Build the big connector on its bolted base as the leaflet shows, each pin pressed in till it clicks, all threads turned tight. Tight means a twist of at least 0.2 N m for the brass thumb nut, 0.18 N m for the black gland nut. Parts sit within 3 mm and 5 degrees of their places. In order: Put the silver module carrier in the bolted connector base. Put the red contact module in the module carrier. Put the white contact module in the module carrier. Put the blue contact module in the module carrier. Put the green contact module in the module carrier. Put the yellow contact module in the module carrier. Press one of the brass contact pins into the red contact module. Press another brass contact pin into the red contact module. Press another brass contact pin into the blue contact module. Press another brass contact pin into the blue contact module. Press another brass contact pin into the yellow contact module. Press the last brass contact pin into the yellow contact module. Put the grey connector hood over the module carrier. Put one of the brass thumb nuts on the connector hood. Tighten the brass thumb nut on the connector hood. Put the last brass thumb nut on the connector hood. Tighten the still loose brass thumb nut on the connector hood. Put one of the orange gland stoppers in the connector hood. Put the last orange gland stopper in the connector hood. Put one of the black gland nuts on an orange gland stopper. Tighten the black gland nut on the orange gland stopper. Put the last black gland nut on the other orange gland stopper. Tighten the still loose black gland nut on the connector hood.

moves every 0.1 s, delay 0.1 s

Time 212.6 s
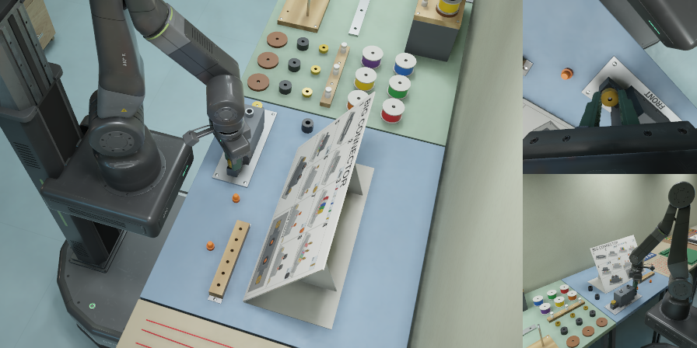C557 R480784451502600505454497589024e436644457

R501500500501501501500
hold
hold
R500500500500500500500
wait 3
R500500500500500500510
R500500500500500500507
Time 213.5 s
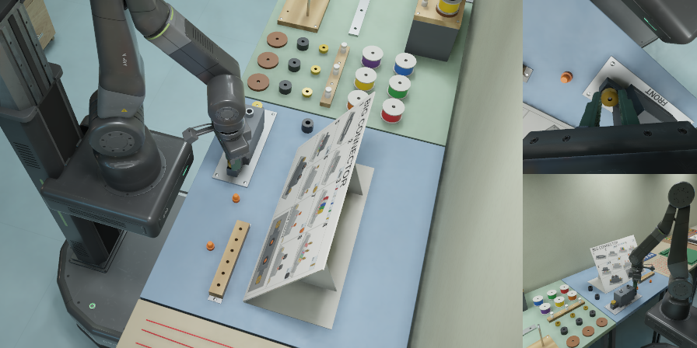C557 R480784451502600505457496590024e436644458

hold
hold
R500499500500494500500
R500495500500476499500
R500492500500457498500
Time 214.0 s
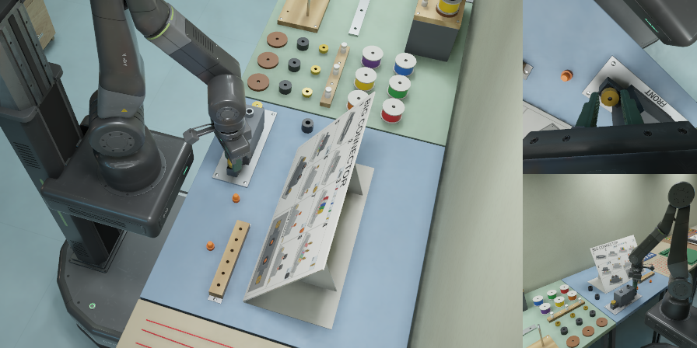C557 R481783451501600505444497582031e435644457

R500492500500447497500
R500494500500444497500
R500496500499443497500
R500498500499443496500
R500500500499443496500
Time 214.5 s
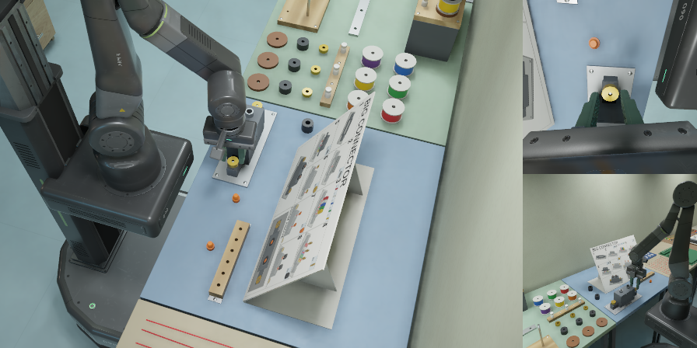C557 R481780451502600506400502494031e431643457

R500500500499442497500
R500500500499442497500
R500500500499443497500
R499500500499443497500
R499500500499442497500
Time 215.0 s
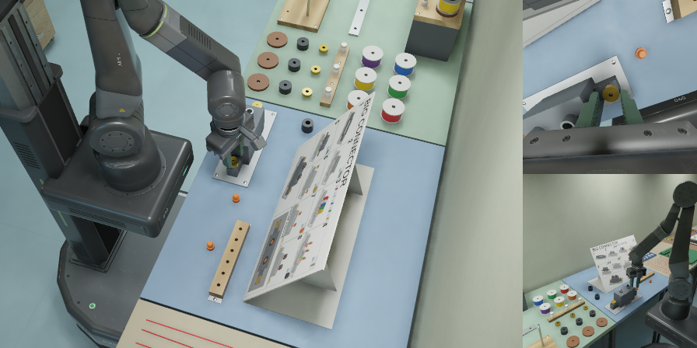C557 R481780451501600506457506410031e431643457

R500500500499442497500
R500500500499443497500
R500500500499443496500
R500500499499443496500
R500500499499443497500
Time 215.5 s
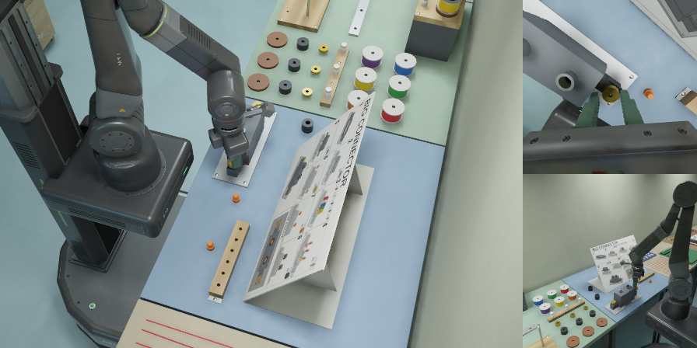C557 R481780451502600506559504419031e431643457

R500500500499442497500
R500503500499442497500
R500507500499443497500
R500508500499443497500
R500506500499445496469
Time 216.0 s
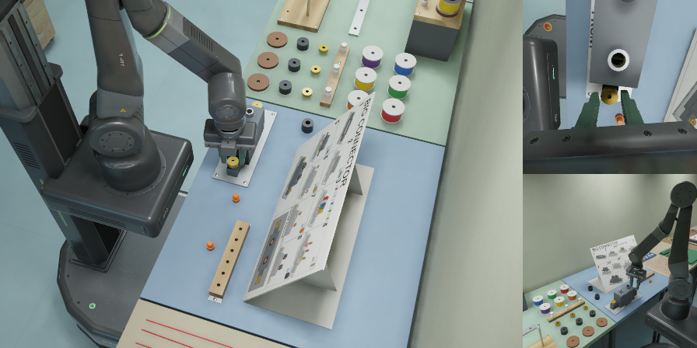C557 R481783451501600506599498513031e435644457

R499503500500464497500
R499501500500486499500
hold
R501500500500503500500
R501500500500522501500
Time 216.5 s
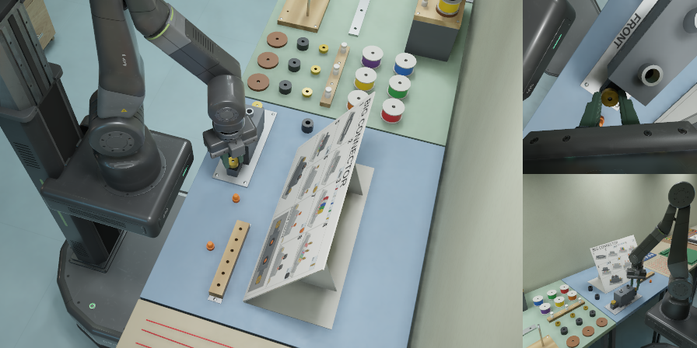C557 R480784451501600506590496542024e436644457

R501500500501543502500
R500500500501555503500
R500500500501558504500
R500500500501558504500
R500500500502558504500
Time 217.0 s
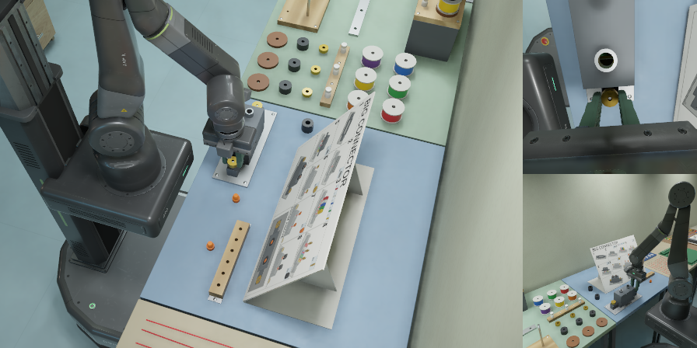C557 R480784451502600505588501452024e436644457

R500500500502558504500
R500500500502557504500
R500500500502557504500
R500500500502558504500
R500500500502558504500
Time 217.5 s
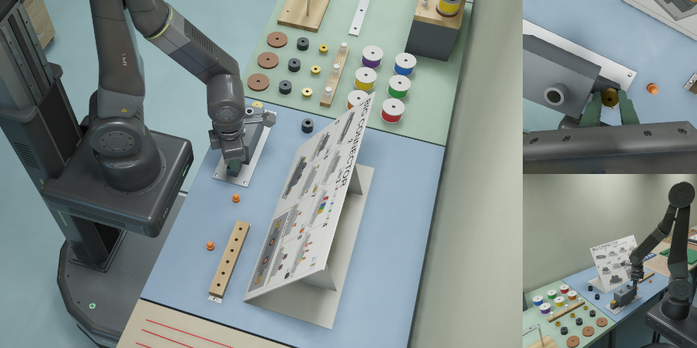C557 R481784451502600505499505400024e436644458

R500500500502558503500
R500500501502558503500
R500500501502557503500
R500500501502557503500
R500500501502558503500
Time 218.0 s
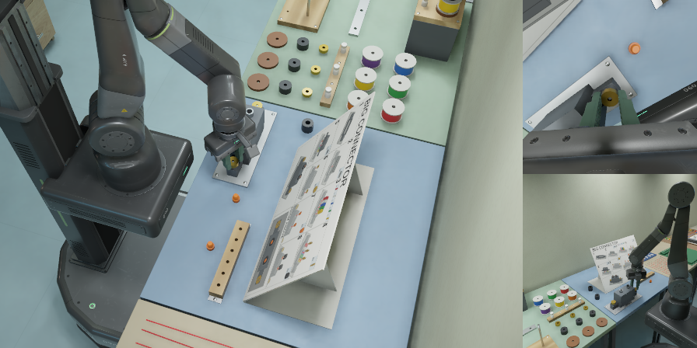C557 R480784451502600505412504453024e436644458

R500500501502558503500
R500500501502557503500
R500500501501557504500
R500500501501558504500
R501500501501558504500
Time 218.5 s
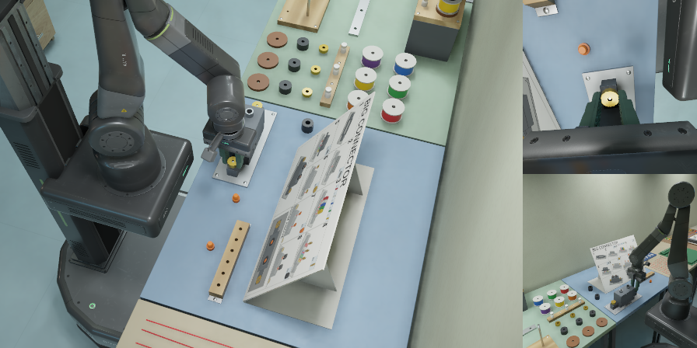C557 R480784451502600505416499555024e436644458

R501500501502555503500
R501500501502536502500
hold
R501500501501502501500
hold
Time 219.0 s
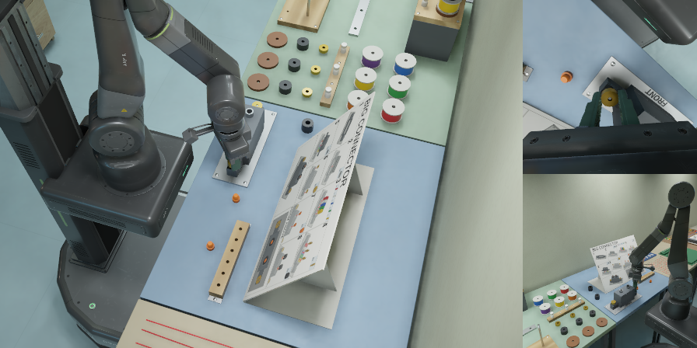C557 R480784451502600505456496590024e436644458

R501500501501500500500
hold
R501500501501500500510
R501500501501499500507
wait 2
R500500500501497500500
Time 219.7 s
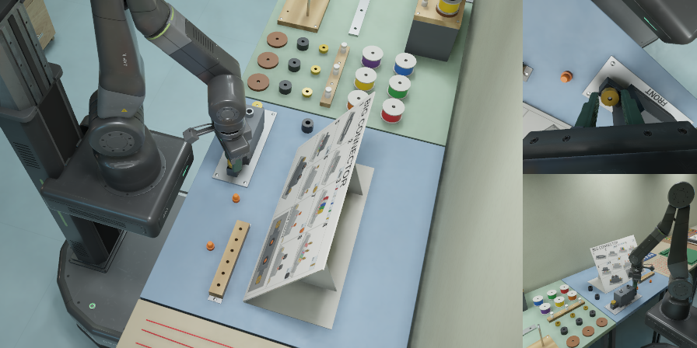C557 R481784451501600505456496590031e436644458

R500496500500478499500
R500492500500456497500
R499492500500445497500
R499494499499443497500
R500496500499443496500
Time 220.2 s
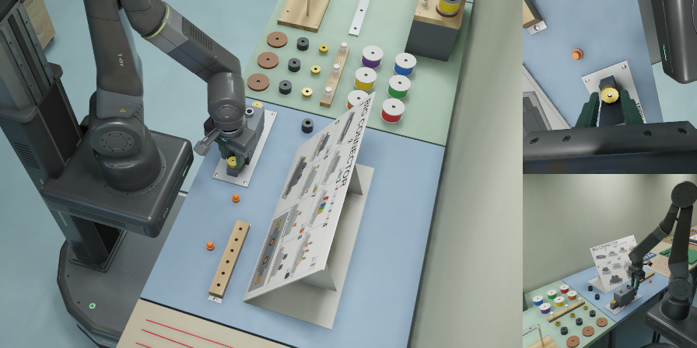C557 R481781451501600506407499536031e432643457

R500498500499443497500
R500500500499442497500
R500500500499442497500
R500500500499443497500
R500500500499443497500
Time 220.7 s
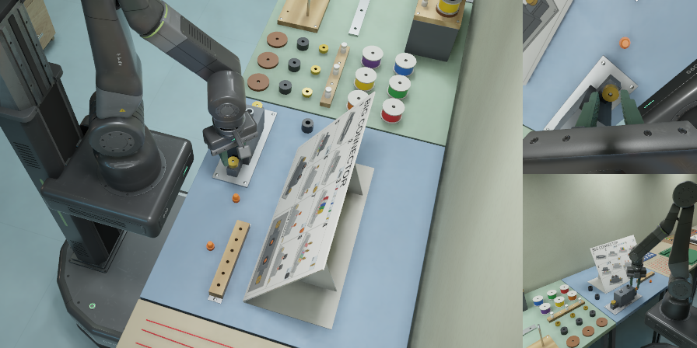C557 R481781451501600506424505435031e432643457

R500500500499442497500
R500500500499442496500
R500500500499443496500
R499500499499443497500
R499499499499442497500
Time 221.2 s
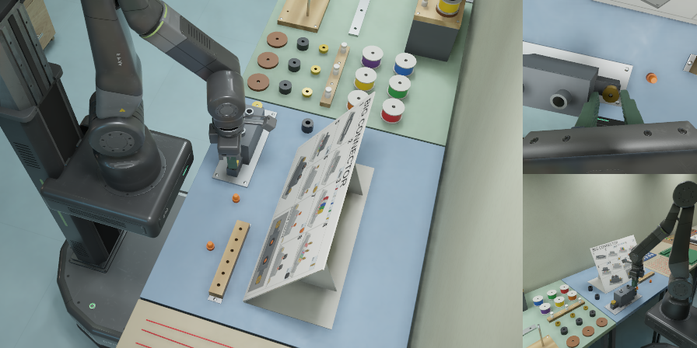C557 R481781451502600506520505402031e432643457

R500499500499442497500
R500500500499443497500
R500501500499443497500
R500504500499443497500
R500507500499442497500
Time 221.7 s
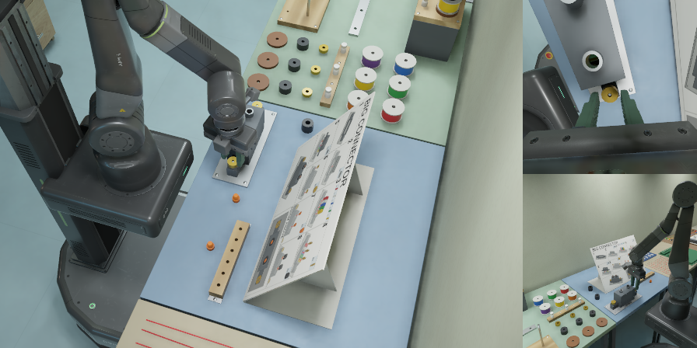C557 R481781451501600506596500471031e433644457

R500508500499442496500
R500506500499445496469
R499503500500464498500
hold
R500500500500498500500
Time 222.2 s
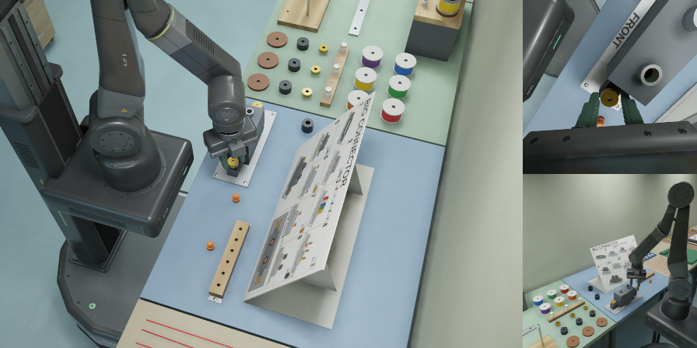C557 R480784451501600506590496544031e436644457

hold
hold
R501500500500503500500
R501500500500522501500
R501500500501544502500
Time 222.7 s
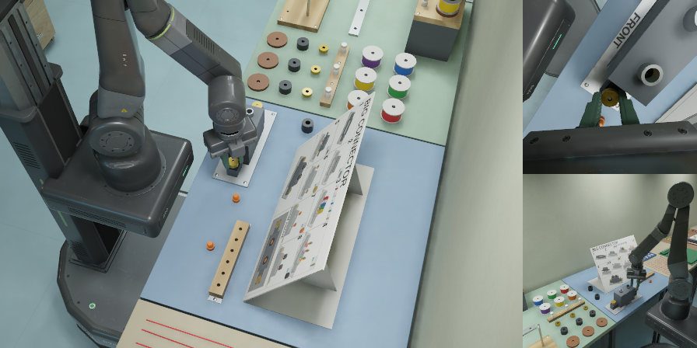C557 R480784451501600506595497532024e436644457

R500500500501555503500
R500500500501558504500
R500500500501558504500
R500500500501557504500
R500500500501557504500
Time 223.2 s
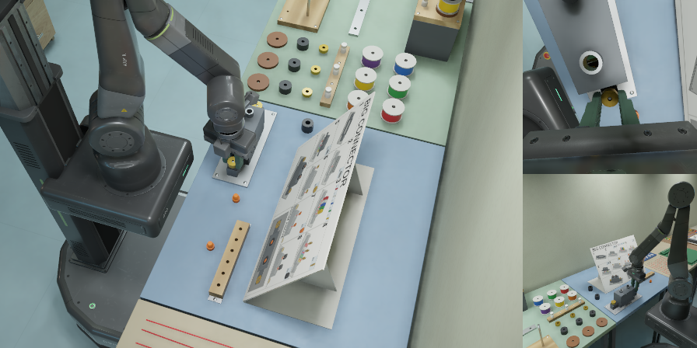C557 R480784451502600505576502435024e436644458

R500500500502558504500
R500500500502558504500
R500500500502558504500
R500500500502558503500
R500500500502558503500
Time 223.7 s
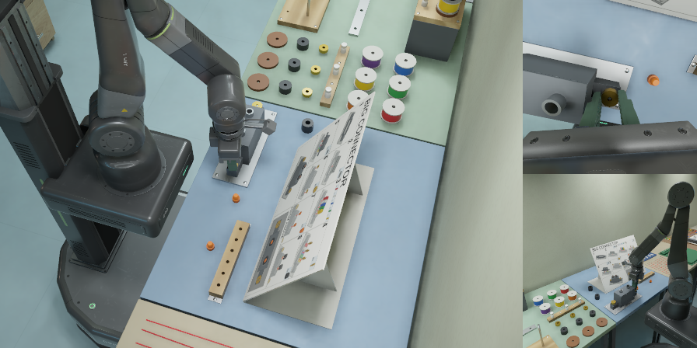C557 R480784451502600505489505401024e436644458

R500500500502557503500
R500500500502557503500
R500500500502558503500
R500500500502558503500
R500500500502557503500
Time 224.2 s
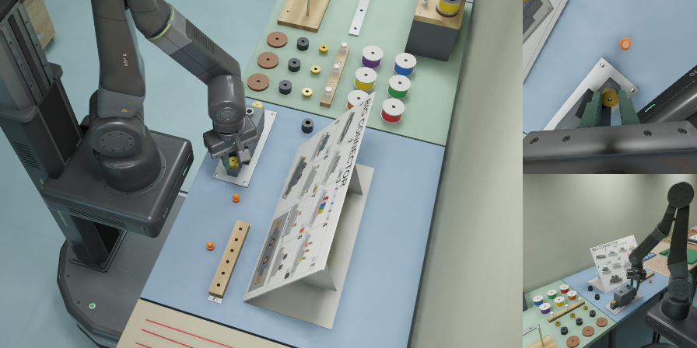C557 R480784451501600506404503473024e437644458

R500500500501557503500
R500500500501558504500
R500500500501558504500
R501500500501557504500
R501500500501554504500
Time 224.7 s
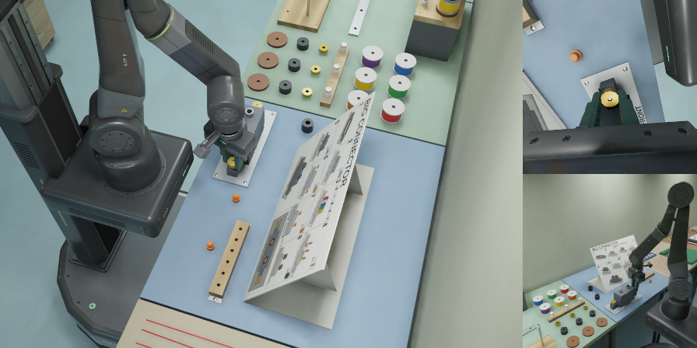C557 R480784451502600505430498571024e437644458

R501500500501536502500
R501500500501514501500
hold
R501500500501500500500
R500500500500500500500
hold
